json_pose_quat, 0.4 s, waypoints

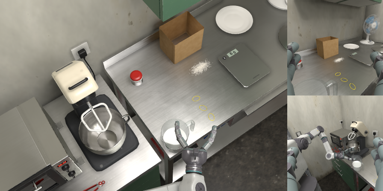R 448 -92 630, -24 97 -7, 96 23 -14, 126, tips 0 -75 146, 12 74 147, -12 74 147. L 450 361 274, 99 10 5, 10 -99 -7, 126, tips 0 72 145, 12 -71 147, -12 -71 147. Camera -52 378 1483, 44 15 -88, 20 -98 -7
{"right": {"position": [0.448, -0.092, 0.630], "rotation": [0.566, -0.489, -0.544, -0.380], "gripper": 0.126, "thumb": [0.000, -0.075, 0.146], "index": [0.012, 0.074, 0.147], "middle": [-0.012, 0.074, 0.147]}, "left": {"position": [0.450, 0.361, 0.274], "rotation": [0.060, -0.689, -0.010, -0.722], "gripper": 0.126, "thumb": [0.000, 0.072, 0.145], "index": [0.012, -0.071, 0.147], "middle": [-0.012, -0.071, 0.147]}}

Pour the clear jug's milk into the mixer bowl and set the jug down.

{"right": {"position": [0.448, -0.091, 0.630]}, "left": {"position": [0.400, 0.364, 0.181], "rotation": [0.121, -0.727, -0.126, -0.664]}}
